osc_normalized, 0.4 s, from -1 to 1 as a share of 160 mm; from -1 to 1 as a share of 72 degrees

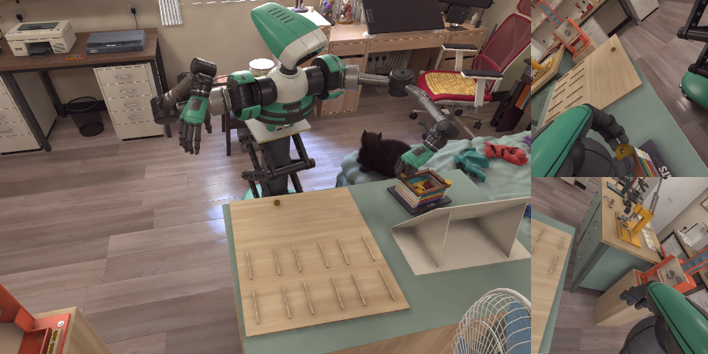R 327 -450 309, 0 0 -100, 76 -65 0, 96, tips 15 -12 123, 21 106 124, 4 106 125, -13 107 122, -28 104 102. L 573 244 99, 0 0 -100, 13 99 0, 15, tips 19 -33 124, 23 -63 125, 5 -62 125, -10 -43 56, -22 -42 51. Base. Camera 1212 -638 925, -68 32 -66, 42 91 0

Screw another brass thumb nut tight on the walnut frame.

[0.000, 0.000, 0.000, 0.000, 0.000, 0.000, -1.00, 0.000, 0.000, 0.000, 0.000, 0.000, 0.000, 0.000, 0.000, 0.000, 0.000, 0.000, 0.000, 0.000, 0.000, 0.000, 0.003, -0.002, 0.000, 0.000, 0.001, -0.090, 0.99, -0.009, -0.001, -0.001, 0.000, 0.000, 0.000, 0.000, 0.000, 0.000, 0.000, 0.000, 0.000, 0.000, 0.000, 0.000, 0.000, 0.000, 0.000]
